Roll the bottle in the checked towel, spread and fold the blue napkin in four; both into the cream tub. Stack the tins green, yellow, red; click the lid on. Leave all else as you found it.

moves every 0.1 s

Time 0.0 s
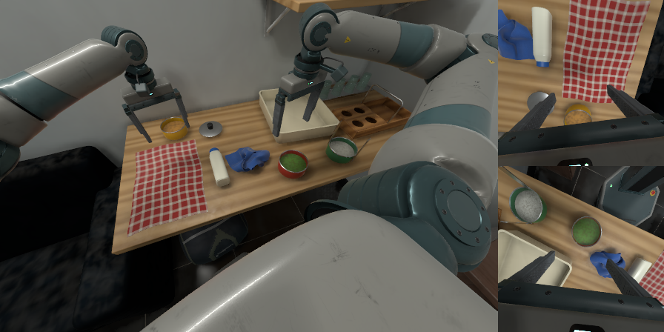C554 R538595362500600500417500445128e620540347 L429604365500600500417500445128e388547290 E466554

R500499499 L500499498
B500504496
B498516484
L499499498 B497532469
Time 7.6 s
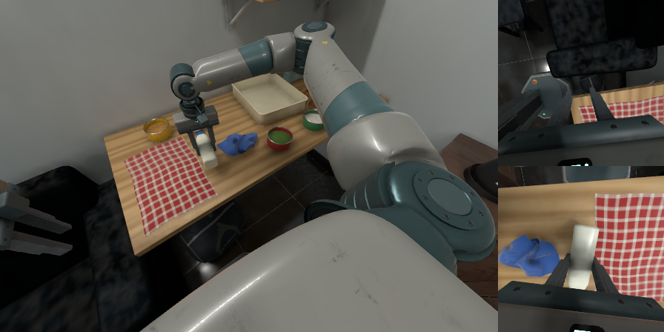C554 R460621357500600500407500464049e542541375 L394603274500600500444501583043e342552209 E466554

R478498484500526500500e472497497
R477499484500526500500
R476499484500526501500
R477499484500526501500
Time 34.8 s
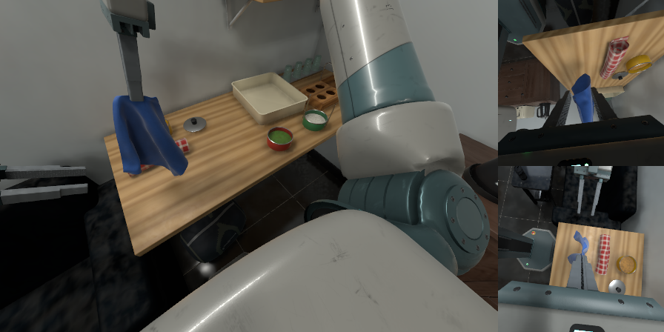C554 R439551334472594481444500583002e541501364 L398590307568557545444500583050e342556191 E466554

hold
hold
R503499501 L502499500
L503498501
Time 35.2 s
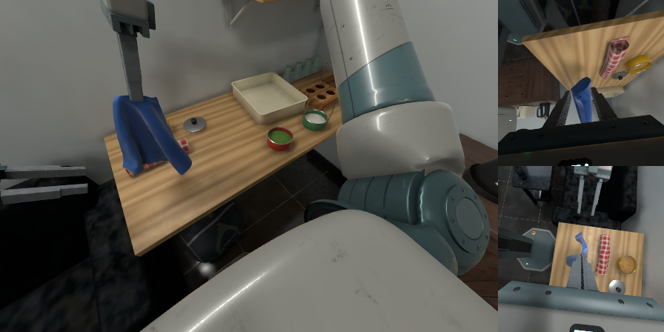C554 R439551334472594481444500583002e541501364 L398590307568557545444500583050e342556191 E466554

hold
hold
hold
hold
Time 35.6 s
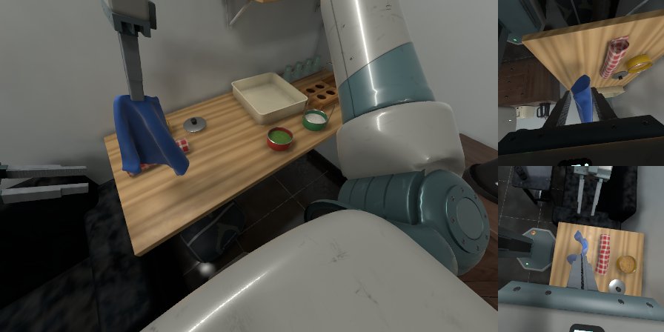C554 R440551335472594481444500583002e541501364 L398590307568557545445500583050e342556192 E466554

hold
hold
hold
hold
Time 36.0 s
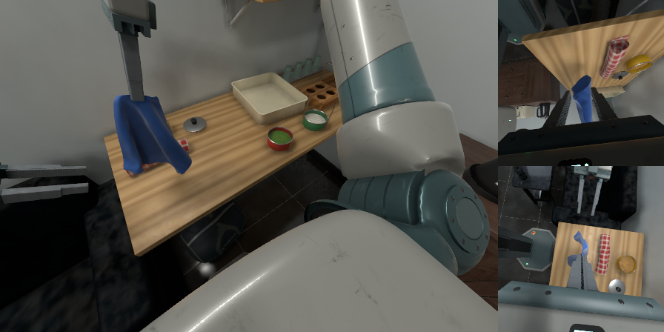C554 R440551335472594481444500583002e541501364 L398590307568557545445500583050e342556192 E466554

hold
hold
hold
hold
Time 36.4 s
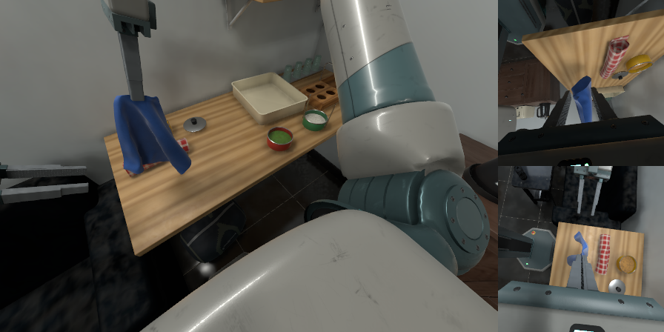C554 R440551335472594481444500583002e541501364 L398590307568557545445500583050e342556192 E466554

hold
hold
hold
hold
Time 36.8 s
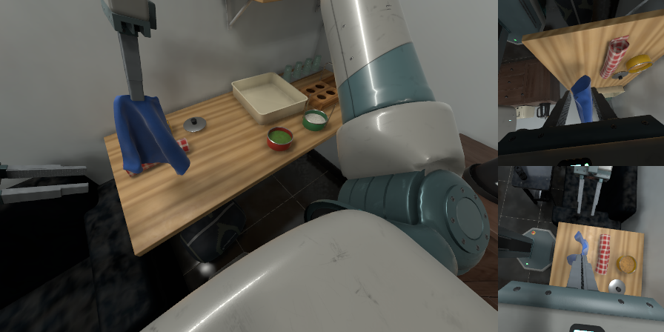C554 R440551335472594481444500583002e541501364 L398590307568557545445500583050e342556192 E466554

hold
hold
hold
hold
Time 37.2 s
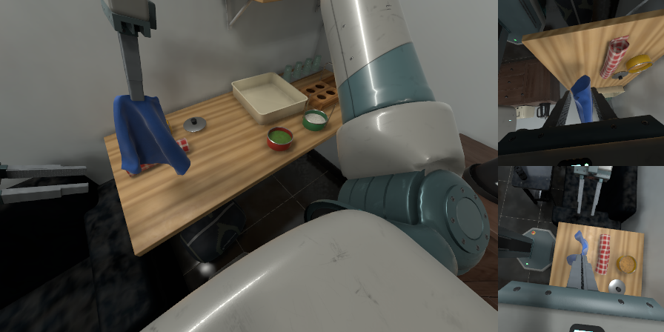C554 R440551335472594481444500583002e541501364 L398590307568557545445500583050e342556192 E466554

hold
hold
hold
hold
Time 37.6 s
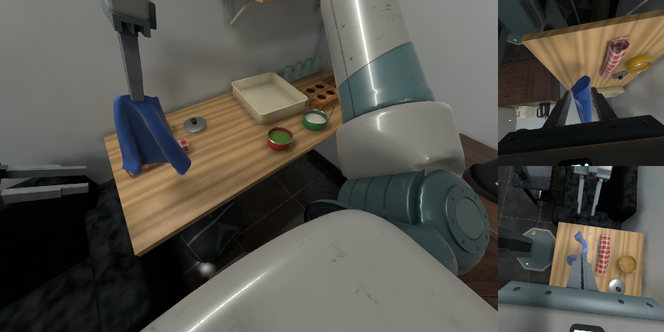C554 R440551335472594481444500583002e541501364 L398590307568557545445500583050e342556192 E466554

hold
hold
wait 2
L513497502501500498500
L526494506503500496500e499500507
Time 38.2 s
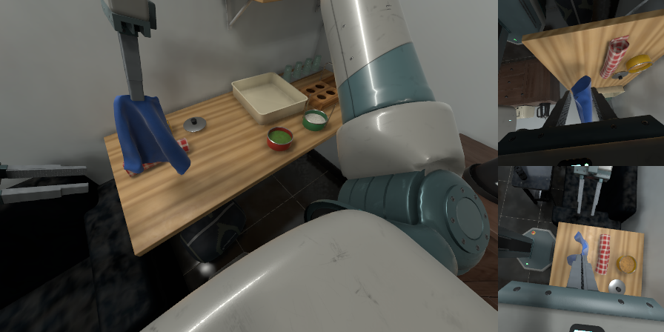C554 R440551335472594481444500583002e541501364 L399590307569557546444500583050e342556192 E466554

L544491511505500493500
L555490515506500492497
L554496517505500493500
L547503518
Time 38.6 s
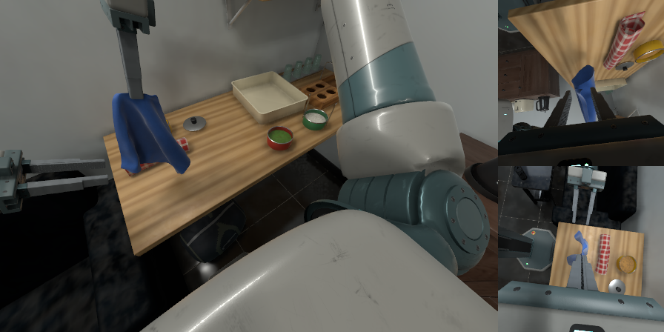C554 R440550335472594481444500583002e541501364 L411586311572550548445500583047e342557197 E466554

L537510518
L530512516
L521509511
hold
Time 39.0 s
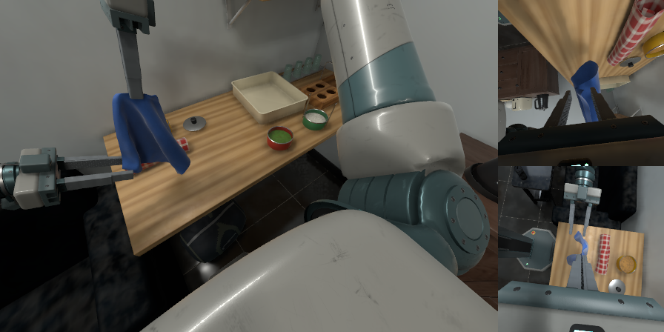C554 R440550335472594481444500583002e541501364 L422589316573547549445500583047e342559204 E466554

hold
L502500500
hold
L501499500500500500460
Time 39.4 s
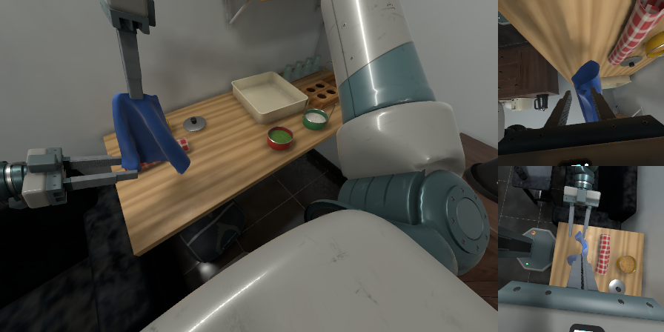C554 R440550335472594481444500583002e541501364 L424590317573547549445500583047e342560205 E466554

L501499500500500500460
L501499500500500500470
hold
hold
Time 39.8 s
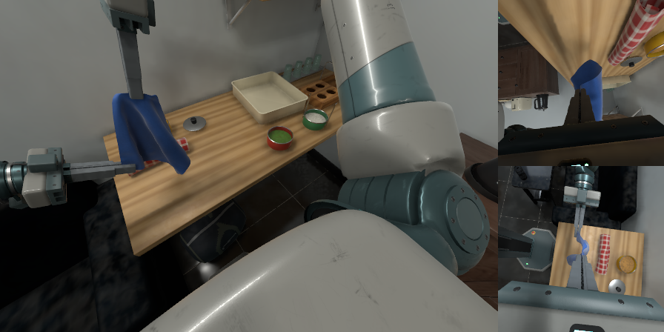C554 R440550335472594481444500583002e541501364 L424590317574547549445500583002e342560205 E466554

hold
hold
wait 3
R503500499 L502498498
R508502496 L502495493498500503500e499488499
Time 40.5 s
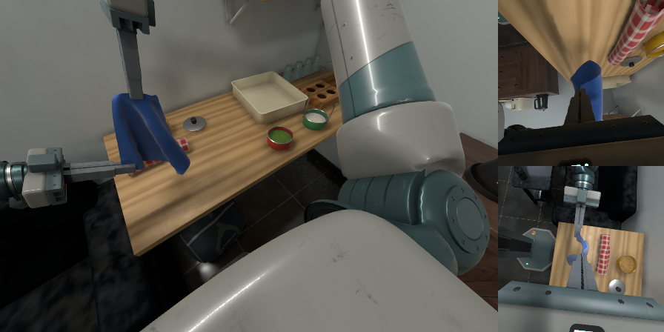C554 R440550335472594481444500583002e541501364 L424590317574547549445500583002e342560205 E466554

R515506492 L502491486496500506500
R525511486501500499500 L502484475492500511500
R534516480501500498500 L503480467490500516500
R539519477502500497500 L504475461488500519500
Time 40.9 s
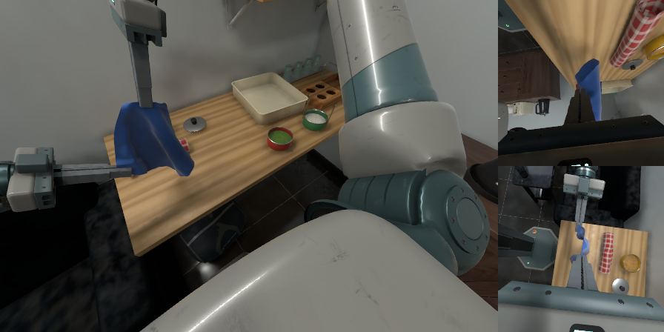C554 R446554331473594482444500583002e546502364 L425587311569556546444500583002e342552203 E466554

R541521474e525502501 L505474458487500520500
R541523472501500497500e523500500 L506472457486500520500
R541524468501500497500 L508471457485500520500
R540524465501500497500 L511470457485501520500
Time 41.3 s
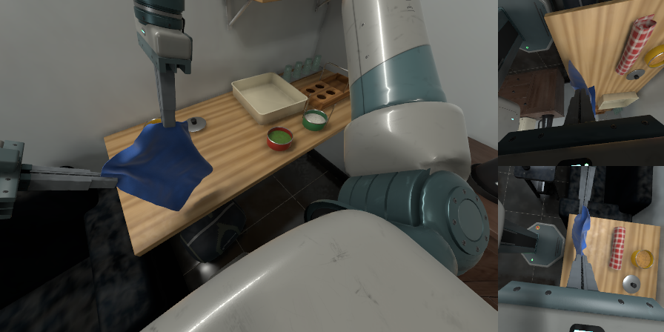C554 R458561323475595484444500583002e553502365 L426579298555575537444500583002e342538203 E466554

R538524464502500497500 L513470458486501520500
R532521469501500497500 L513474464488501517500e510452519
R525517475 L511479471491500514500
R516510484500500498500 L507487481
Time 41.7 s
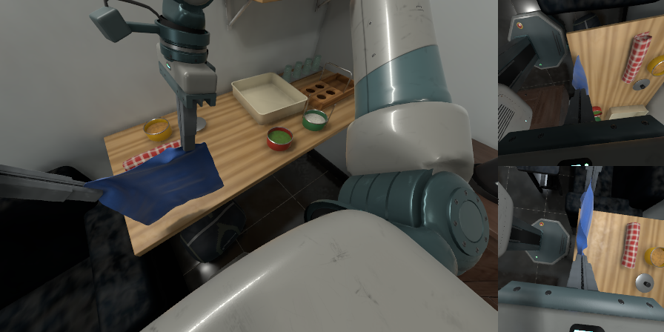C554 R467568314478596485445500583002e557502364 L429572287540587527444500583002e345523208 E466554

hold
hold
R501500498
hold
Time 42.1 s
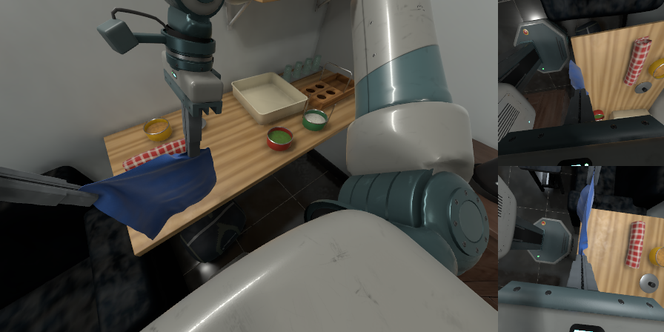C554 R470570311479597485444501583002e557501364 L430569284535590524444500583002e346520210 E466554

hold
hold
hold
hold
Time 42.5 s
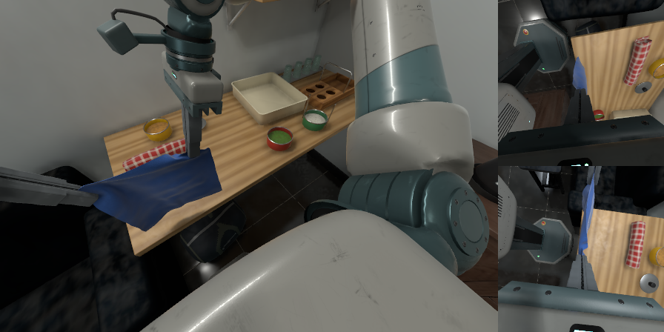C554 R470570311479597485444501583002e557501364 L430569284535590524444500583002e346520210 E466554

R500499499
hold
hold
hold
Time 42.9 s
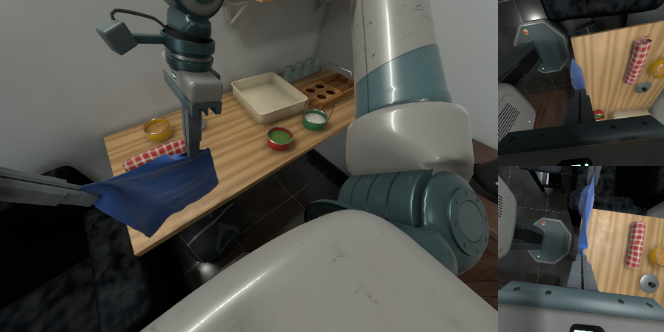C554 R470570311479597485444501583002e557501364 L430569284536590524444500583002e346520210 E466554

hold
hold
hold
hold
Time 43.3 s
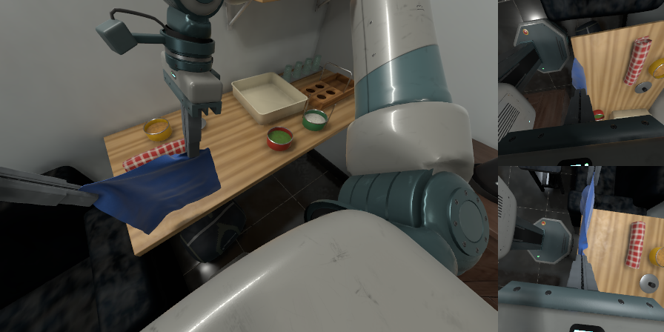C554 R470570311479597485444501583002e557501364 L430569284536590524444500583002e346520210 E466554

hold
hold
hold
hold
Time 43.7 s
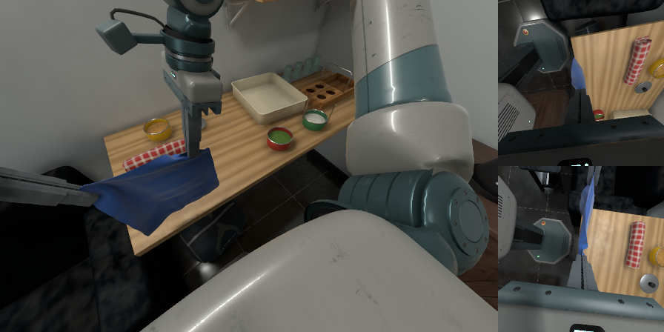C554 R470570311479597485444501583002e557501364 L430569284536590524444500583002e346520210 E466554

hold
hold
hold
hold
